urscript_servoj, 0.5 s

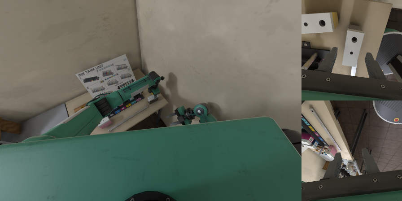R joints -21 24 -4 130 -121 86 -101, 316 -161 185, 4 67 -74, -82 -40 -41, 44. L joints 47 0 -70 66 44 -88 -6, 573 -77 107, 0 1 -100, -91 -42 0, 60. Torso joints 855. Base. Head -6 61. Camera 120 -9 828, 49 -5 -87, -11 -99 0
servoj([-0.3626, 0.4134, -0.0778, 2.2649, -2.1033, 1.5093, -1.7675]) # right
rq_move(154) # right
servoj([0.8277, 0.0027, -1.2226, 1.1505, 0.7606, -1.5274, -0.1083]) # left
rq_move(116) # left
set_torso([0.855])
set_base([0.000, 0.000, 0.0000])
set_head([-0.1056, 1.0575])

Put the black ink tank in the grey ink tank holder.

servoj([0.8005, -0.0233, -1.2383, 1.0555, 0.7399, -1.4508, -0.1502]) # left
set_base([0.000, 0.000, -0.0002])
set_head([-0.1043, 1.0575])
